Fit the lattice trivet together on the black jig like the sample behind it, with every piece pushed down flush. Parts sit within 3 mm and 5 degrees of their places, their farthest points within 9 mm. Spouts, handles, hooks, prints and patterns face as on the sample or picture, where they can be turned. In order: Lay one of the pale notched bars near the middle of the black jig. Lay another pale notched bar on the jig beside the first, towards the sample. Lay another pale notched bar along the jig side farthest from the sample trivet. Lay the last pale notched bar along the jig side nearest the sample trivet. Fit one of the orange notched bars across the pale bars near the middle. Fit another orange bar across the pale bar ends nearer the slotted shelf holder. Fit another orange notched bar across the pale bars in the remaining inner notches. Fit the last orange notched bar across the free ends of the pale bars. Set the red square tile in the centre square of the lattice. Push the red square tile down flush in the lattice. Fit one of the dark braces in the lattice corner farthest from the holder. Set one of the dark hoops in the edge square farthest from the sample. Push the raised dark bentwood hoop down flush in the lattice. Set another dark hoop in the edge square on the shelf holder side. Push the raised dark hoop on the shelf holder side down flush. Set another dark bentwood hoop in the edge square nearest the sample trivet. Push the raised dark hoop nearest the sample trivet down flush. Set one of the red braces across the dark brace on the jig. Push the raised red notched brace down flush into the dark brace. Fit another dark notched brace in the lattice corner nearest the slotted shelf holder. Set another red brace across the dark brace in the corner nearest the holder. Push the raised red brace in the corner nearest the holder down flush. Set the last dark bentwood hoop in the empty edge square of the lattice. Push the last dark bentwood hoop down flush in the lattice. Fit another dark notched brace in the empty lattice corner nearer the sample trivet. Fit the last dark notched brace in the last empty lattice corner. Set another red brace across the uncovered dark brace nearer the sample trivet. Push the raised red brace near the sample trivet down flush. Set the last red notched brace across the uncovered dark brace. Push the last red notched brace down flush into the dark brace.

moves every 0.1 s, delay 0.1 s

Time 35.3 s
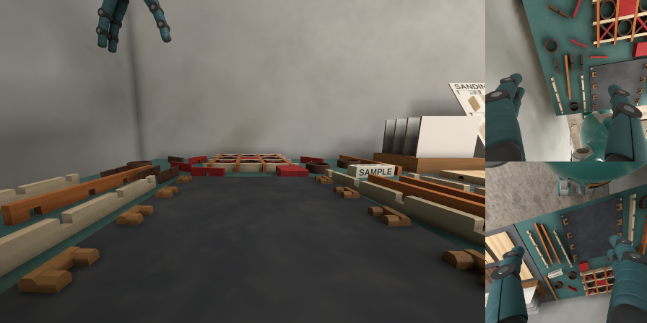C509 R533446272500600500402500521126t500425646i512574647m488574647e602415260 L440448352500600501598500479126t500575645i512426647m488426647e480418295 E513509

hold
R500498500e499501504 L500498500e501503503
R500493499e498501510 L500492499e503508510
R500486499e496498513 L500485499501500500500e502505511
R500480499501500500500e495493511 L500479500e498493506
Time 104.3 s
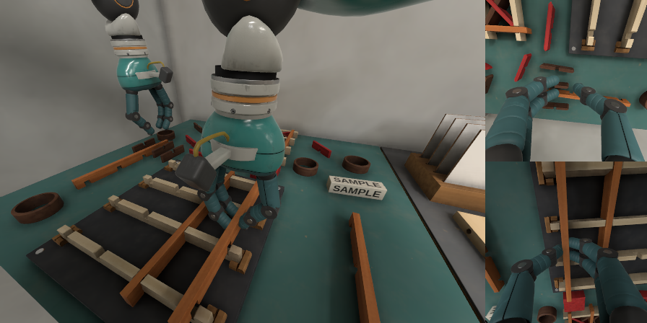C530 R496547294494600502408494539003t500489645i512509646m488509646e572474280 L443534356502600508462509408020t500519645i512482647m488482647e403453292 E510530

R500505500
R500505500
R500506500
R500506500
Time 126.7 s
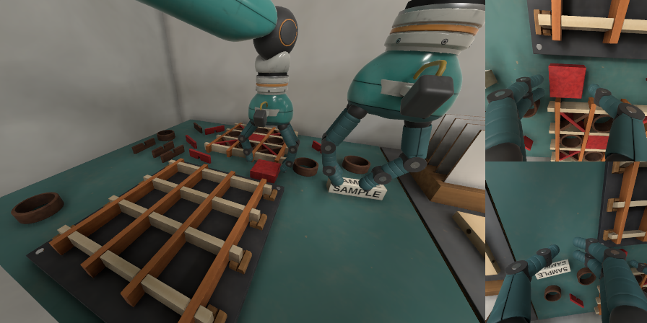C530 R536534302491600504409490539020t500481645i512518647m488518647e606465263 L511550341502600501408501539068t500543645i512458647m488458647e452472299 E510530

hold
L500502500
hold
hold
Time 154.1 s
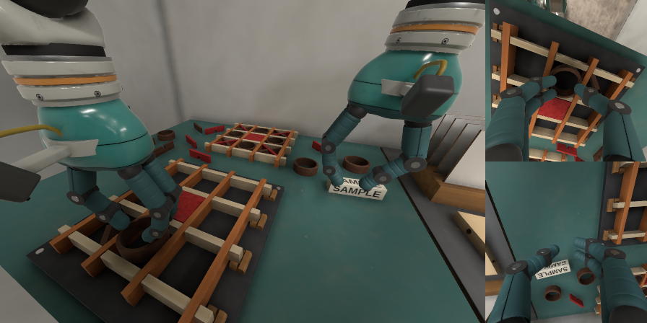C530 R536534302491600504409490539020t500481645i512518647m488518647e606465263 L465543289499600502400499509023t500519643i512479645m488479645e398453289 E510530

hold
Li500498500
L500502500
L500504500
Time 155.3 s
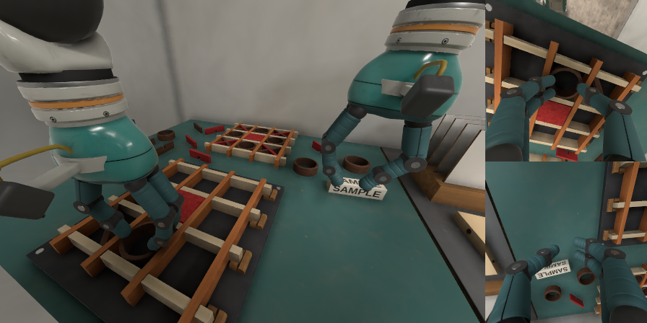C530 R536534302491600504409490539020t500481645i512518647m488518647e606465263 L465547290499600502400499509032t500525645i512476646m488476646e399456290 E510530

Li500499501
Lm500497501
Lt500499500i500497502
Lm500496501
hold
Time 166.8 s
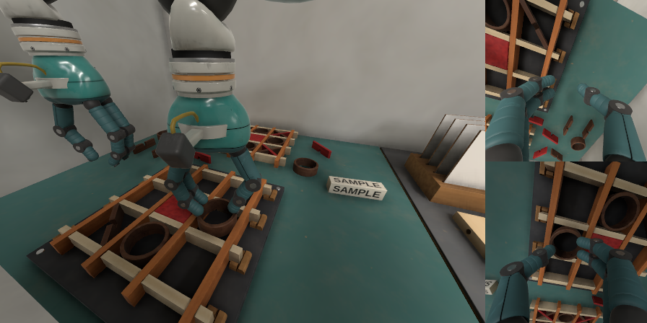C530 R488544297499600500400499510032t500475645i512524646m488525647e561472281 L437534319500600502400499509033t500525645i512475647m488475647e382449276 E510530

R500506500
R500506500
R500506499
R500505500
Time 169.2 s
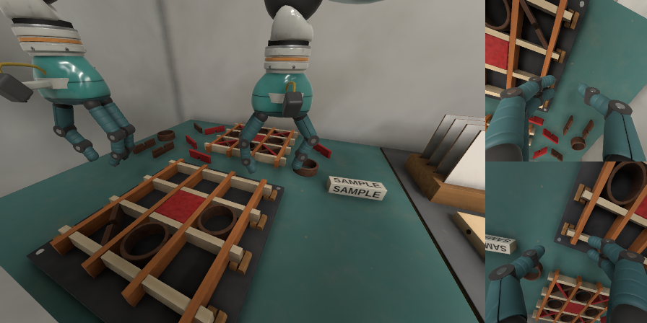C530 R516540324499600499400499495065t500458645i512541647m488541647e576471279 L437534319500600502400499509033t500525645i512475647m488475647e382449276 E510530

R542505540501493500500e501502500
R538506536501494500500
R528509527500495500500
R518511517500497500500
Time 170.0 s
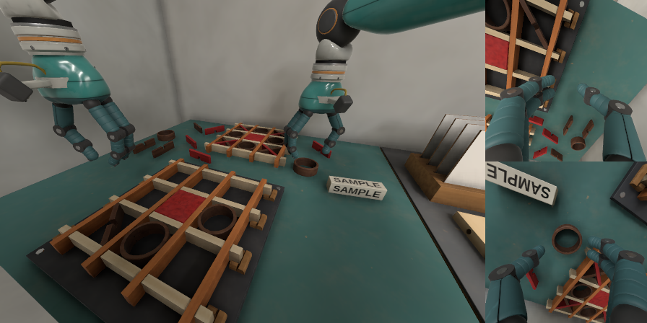C530 R536544344498600499401498484065t500458645i512541647m488541647e573475279 L437534319500600502400499509033t500525645i512475647m488475647e382449276 E510530

R500505500
R500510500501500500500
R499515499
R499516500
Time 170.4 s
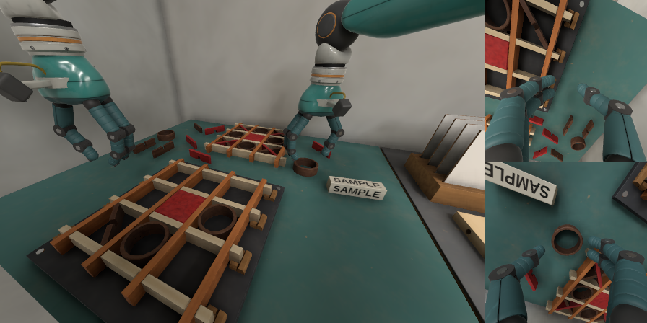C530 R537547344498600500401499484065t500458645i512541647m488541647e573477279 L437534319500600502400499509033t500525645i512475647m488475647e382449276 E510530

R499515500
R500512500
R501507500
hold
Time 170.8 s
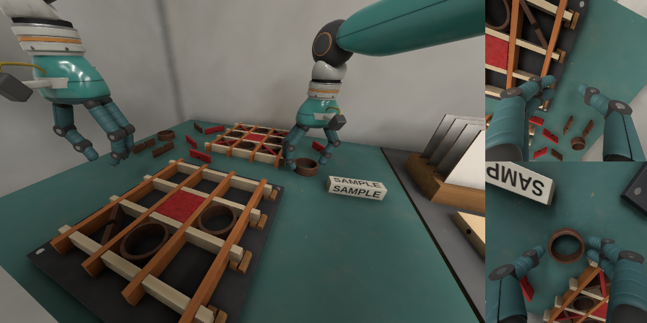C530 R536553344498600500401498484065t500458645i512541647m488541647e572480279 L437534319500600502400499509033t500525645i512475647m488475647e382449276 E510530

hold
Rt500504500i500496500m500496500
Rt500505500i500495500m500495500
Rt500505500i500495500m500495500
Rt500505500i500495500m500495500
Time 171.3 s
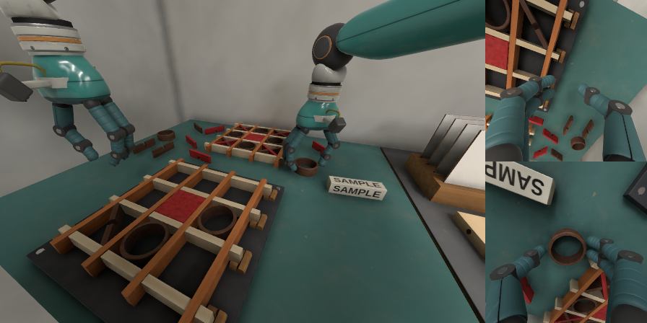C530 R536553344498600500401498484058t500462645i512537647m488537647e572480279 L437534319500600502400499509033t500525645i512475647m488475647e382449276 E510530

Rt500505500i500495500m500495500
Rt500505500i500495500m500495500
Rt500506499i500495499m500495499
Rt500520495i500485497m500485497
Rt500533488i500476493m500475493
Rt500536486i500473492m500473492
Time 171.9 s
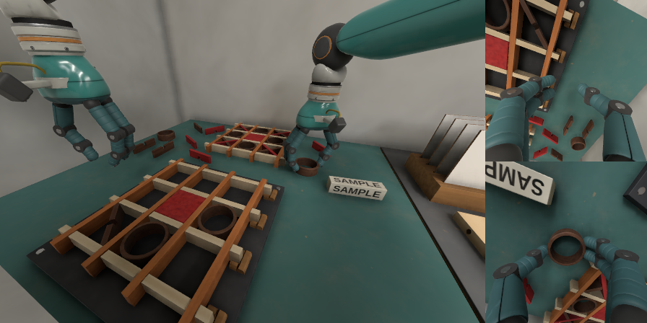C530 R536553344498600500401498484050t500466645i512533647m488534646e572480279 L437534319500600502400499509033t500525645i512475647m488475647e382449276 E510530

Rt500536486i500471491m500471491
hold
hold
R499489500
R497478499
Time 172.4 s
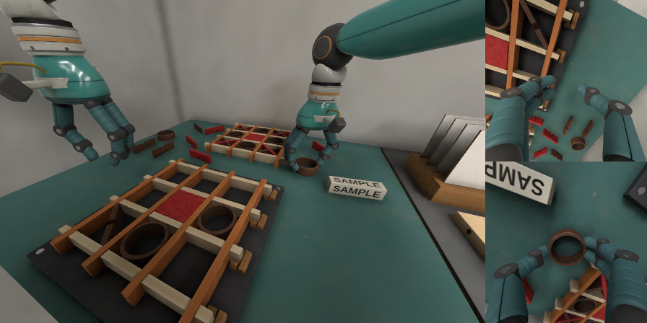C530 R536552344498600500401498484049t500467645i512533646m488534646e572479279 L437534319500600502400499509033t500525645i512475647m488475647e382449276 E510530

R484473494
R468476487e496483503
R456484482500499501500e489487504
R449491480e483494504
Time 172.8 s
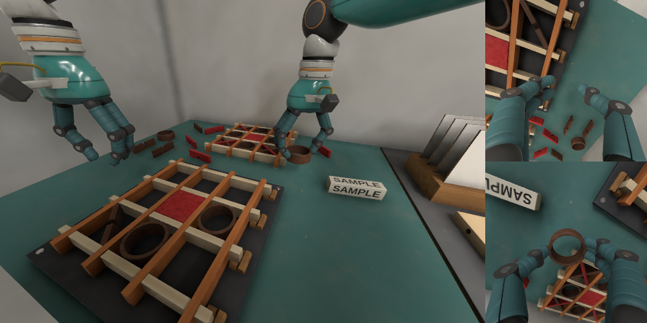C530 R524542339498600501401498483049t500467645i512533646m488534646e571472280 L437534319500600502400499509033t500525645i512475647m488475647e382449276 E510530

R447496479e477498504
R447500479e474500505
R446499479e471499504
R447500479e468501502
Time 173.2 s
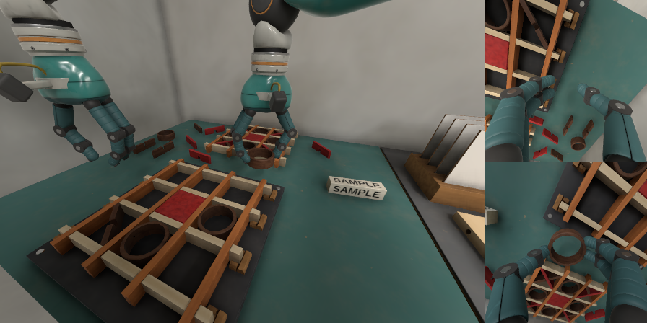C530 R501541329498600501401498483049t500467645i512533646m488534646e560472282 L437534319499600502400499509033t500525645i512475647m488475647e382449276 E510530

R449499480e466500500
R453502481
R465506485500500501500
R479508491
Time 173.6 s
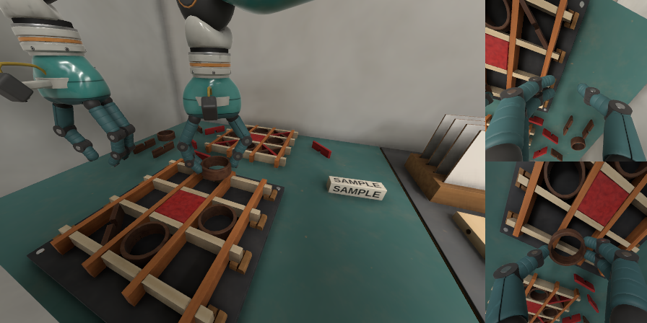C530 R481542321497600501401498483049t500467645i512533646m488534646e546473281 L437534319500600502400499509033t500525645i512475647m488475647e382449276 E510530

R491506497
hold
hold
hold
R501501500
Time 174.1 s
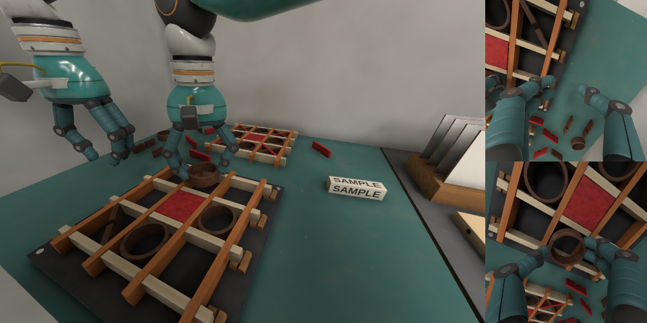C530 R479543320497600501401497483049t500467645i512533646m488534646e544474281 L437534319500600502400499509033t500525645i512475647m488475647e382449276 E510530

R501502501499500500500
R501503501
R500504500
R500505500
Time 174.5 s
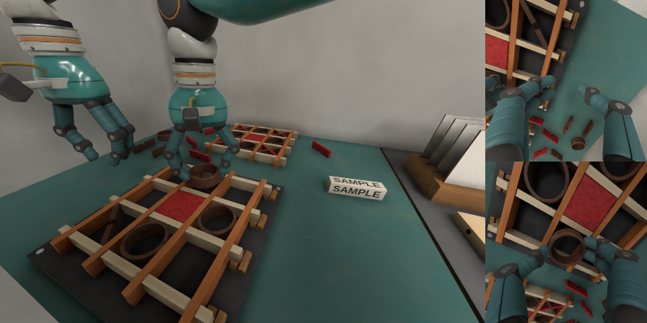C530 R479545320497600500401497483049t500467645i512533646m488534646e544475281 L437534319500600502400499509033t500525645i512475647m488475647e382449276 E510530

R500505500
R500505500
R500505500
R500504500
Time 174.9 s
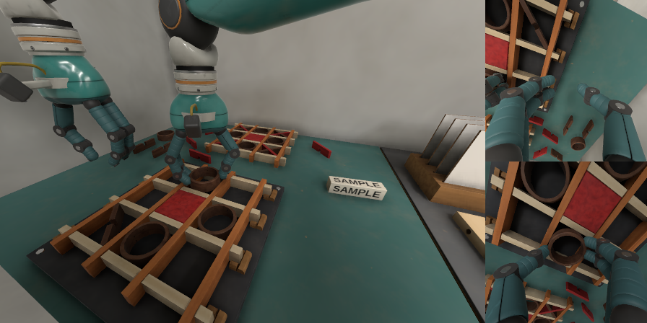C530 R479547320497600500401497483049t500467645i512533646m488534646e544476281 L437534319500600502400499509033t500525645i512475647m488475647e382449276 E510530

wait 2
Rt500518495i500485497m500485497
Rt500499500i500499500m500499500
R500500500t500498500i500501500m500501500
Rt500498500i500503500m500503500
Rt500498500i500503500m500503500
hold
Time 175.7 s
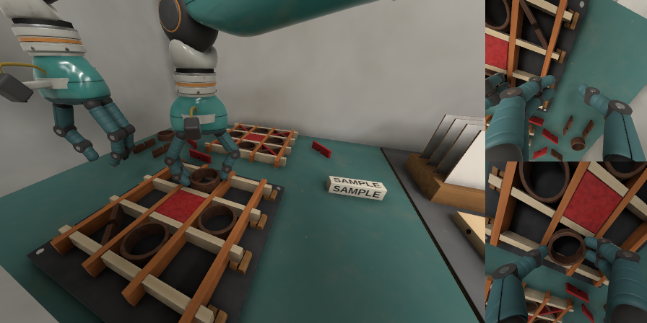C530 R479547320497600500401497483057t500463645i512537647m488538647e543476281 L437534319500600502400499509033t500525645i512475647m488475647e382449276 E510530

Rt500498500
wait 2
Rt500499500
R500498500
R500494500
R500491500500500499500
R499490500500500498500t500499501
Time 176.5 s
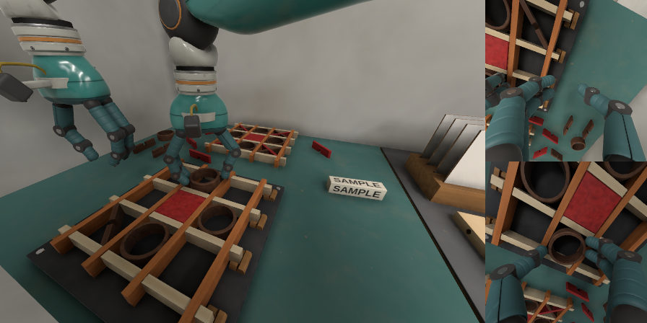C530 R479545320497600500401497483058t500462645i512537647m488538647e544475281 L437534319500600502400499509033t500525645i512475647m488475647e382449276 E510530

R498492500500500498500
hold
hold
hold
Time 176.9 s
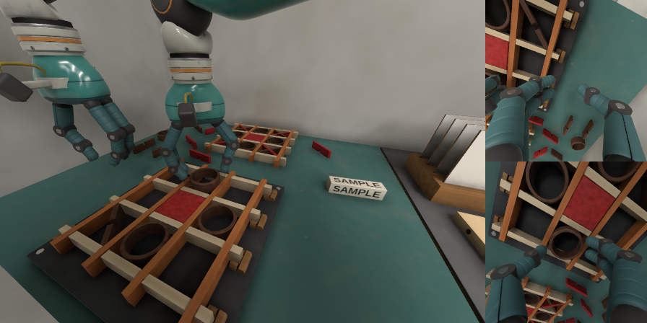C530 R479543320499600500401499483059t500461646i512537647m488538647e542474281 L437534319500600502400499509033t500525645i512475647m488475647e382449276 E510530

Rt500508500i500492500m500492500
R501500500t500512500i500488500m500488500
Rt500512500i500488500m500488500
Rt500505499i500496499m500496499
Rt500515495i500488497m500488497
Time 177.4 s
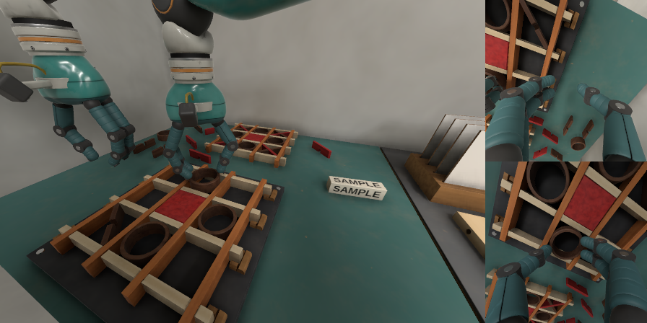C530 R479543320499600500401499483038t500472646i512527647m488527647e543474281 L437534319500600502400499509033t500525645i512475647m488475647e382449276 E510530

Rt500504499i500497499m500497499
Rt500511497i500491498m500492498
Rt500494503i500503502m500503502
hold
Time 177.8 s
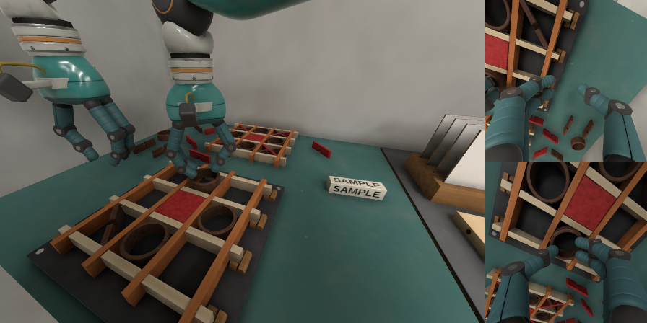C530 R479543320499600500401499483022t500481643i512520645m488521645e543474281 L437534319500600502400499509033t500525645i512475647m488475647e382449276 E510530

hold
R500501500
R500503500t500499500i500501500
R500505500
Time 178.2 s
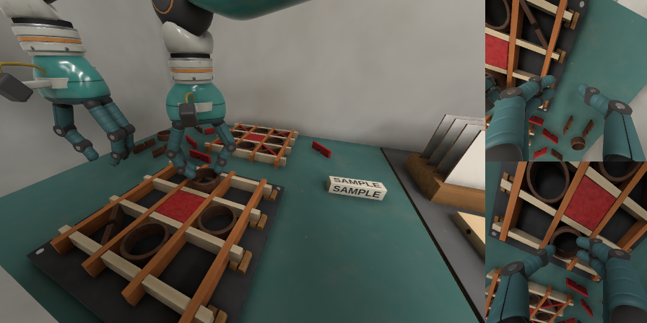C530 R479543320499600500401499483032t500474646i512524647m488524647e543474281 L437534319500600502400499509033t500525645i512475647m488475647e382449276 E510530

R500506500
R500506500
R500506501
R500505501
